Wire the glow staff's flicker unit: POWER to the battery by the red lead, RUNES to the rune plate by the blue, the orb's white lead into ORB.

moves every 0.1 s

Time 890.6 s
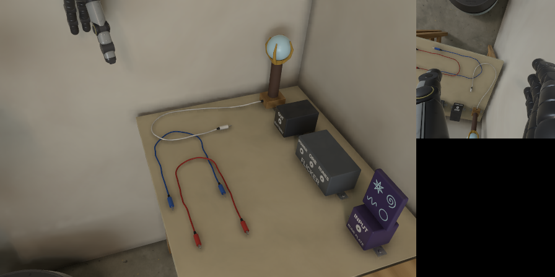C542 R432599452500600500450500586152t500408676i530590678m500590678r470590678e391450378

hold
Ri500503499r500503499
Ri500513494r500513494
Ri500520490r500520490
Ri500528482r500528482
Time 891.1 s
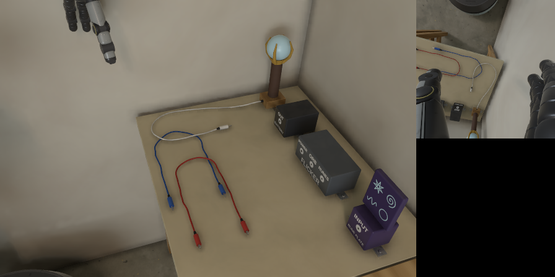C542 R432599452500600500450500586152t500408676i530605672m500590678r470605672e391450378

Ri500522485r500522485
Ri500515489r500515489
Ri500508494r500508494
hold
hold
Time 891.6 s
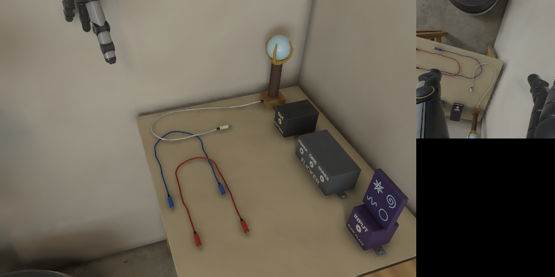C542 R432599452500600500450500586152t500407676i530624658m500590678r470624658e391450378

R502502497t500504500m500497500
R505505493t500507500m500493500
R512511485500502500500t500510500m500490500
R519518476500505500500t500511500m500489500
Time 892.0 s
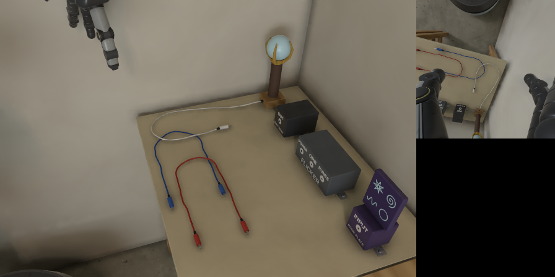C542 R435602448500600500452500587143t500416676i530624658m500581679r470624658e393451378

R526525467500510500500t500510499m500489499
R531530460500516500500t500508499m500489499
R533532457500522500500t500506499m500490499
R533533456500527500500t500506500m500490500
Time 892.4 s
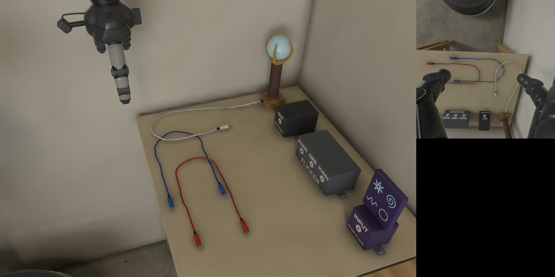C542 R449615431499600500476500597120t500425676i530624658m500568678r470624658e402454376

R533532457500531499500t500507500m500489500
R533532458500534499500t500508500m500488500
R532531459500535499500t500509500m500488500
R532531460500536499500t500509500m500488500
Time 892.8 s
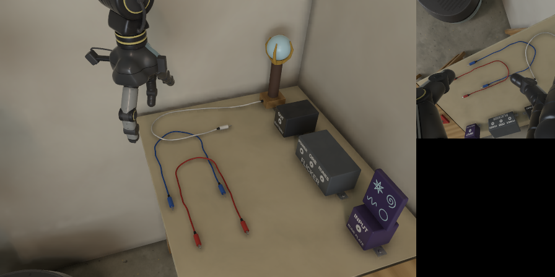C542 R461627415499600501520500598101t500432676i530624658m500556678r470624658e413460375

R532531460499536499500t500509500m500488498
R532531460499536500500t500509500m500488492
R532532460500536500500t500509500m500489488
R532532459500534499500t500509500m500489485
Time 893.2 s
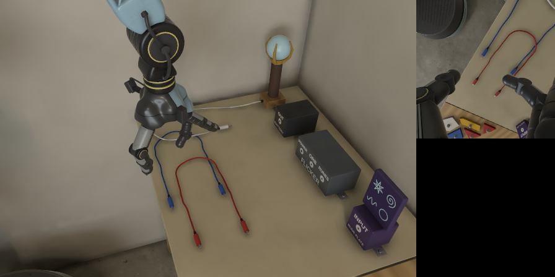C542 R474641398499600501567500574076t500442676i530624658m500540671r470624658e426469374

R532533458499531499500t500509500m500490489
R533534458499528499500t500510496m500490494
R531534461500523499500t500511491m500490498
R528532464500517499500t500512486m500495499
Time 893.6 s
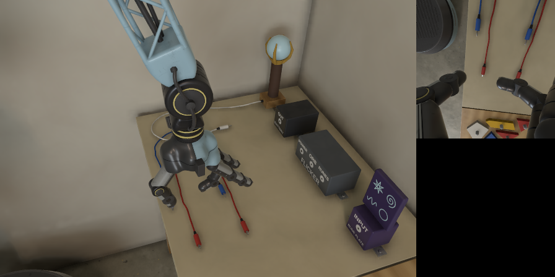C542 R488655380499600500592501540052t500453673i530624658m500528660r470624658e440482370

R523528471500511499500t500511485m500495500
R518524479500506499500t500510489m500495500
R511519486499503499500t500508494
R506513493t500507498
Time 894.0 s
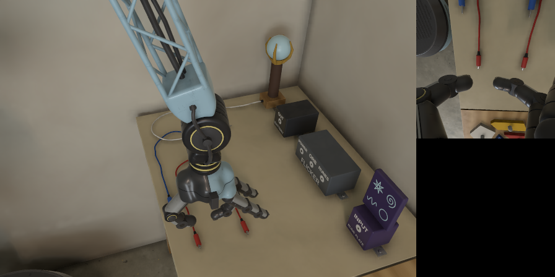C542 R496667369499600500596501529031t500468657i530624658m500522660r470624658e449491365

R502507498500500499500t500506500
Rt500505501
Rt500506501
hold
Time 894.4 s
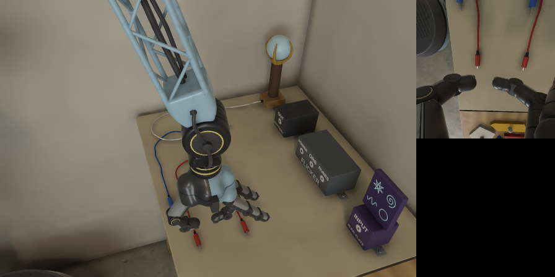C542 R496668369500600500596500529025t500473658i530624658m500521660r470624658e450493364

Rt500501500i500501499m500497499r500501499
R500500500t500501500m500500501 B505500500
Rt500501499m500497499 B518500500
Rt500502500i500502498m500501501r500502498 B534500500
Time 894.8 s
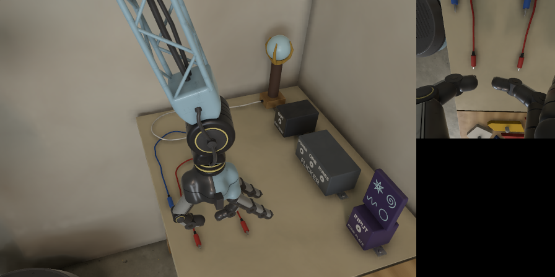C542 R500668371501600500596499529021t500475658i530623659m500520660r470623659e452493366

Rm500501500 B545500499
B548500499
Ri500503497r500503497 B542500500
B530500500
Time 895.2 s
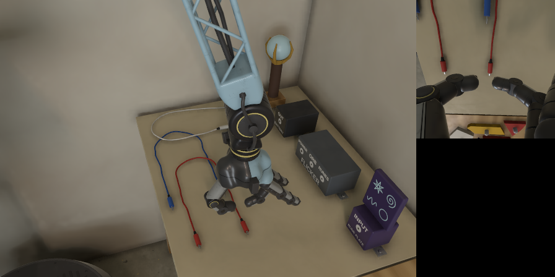C542 R517668381500600500596500529021t500477658i530623659m500521660r470623659e469493375

B514500500
hold
hold
hold
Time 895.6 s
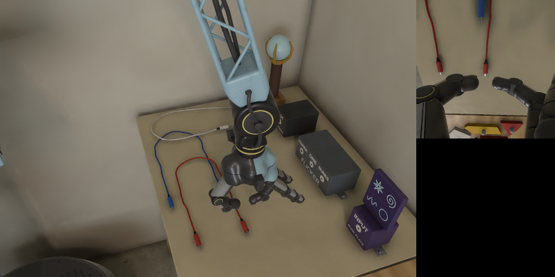C542 R518668381500600500596500529021t500477658i530622659m500521660r470622659e472493377

hold
hold
hold
hold
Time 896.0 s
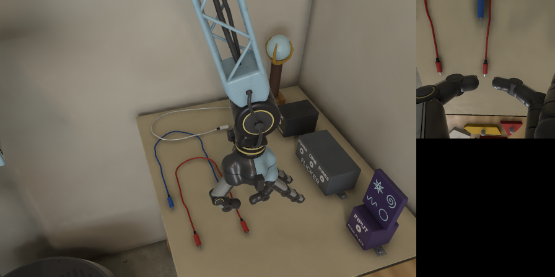C542 R518668382500600500596500529021t500477658i530622659m500521660r470622659e472493377

R500506500
R501513500
R501523500500500499500
R501529500500500498500
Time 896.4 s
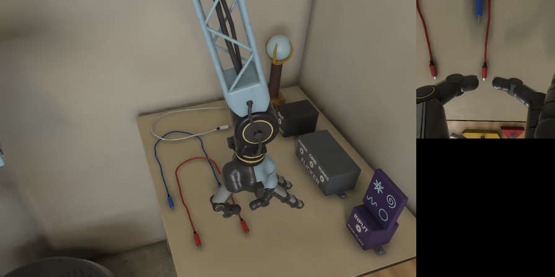C542 R519673381500600500596499529021t500477658i530622659m500521660r470622659e475497377

R500529500
R500525500
R500520500
R499516500
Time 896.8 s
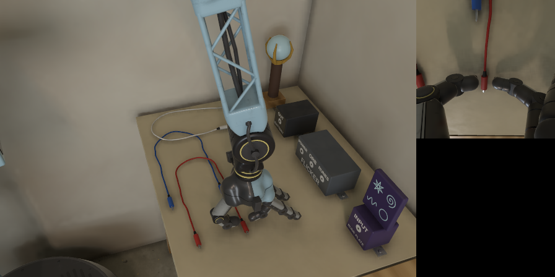C542 R519685381502600500596498529021t500477658i530622659m500521660r470622659e480506378

R500510501
R499506500
R500502500
hold
hold
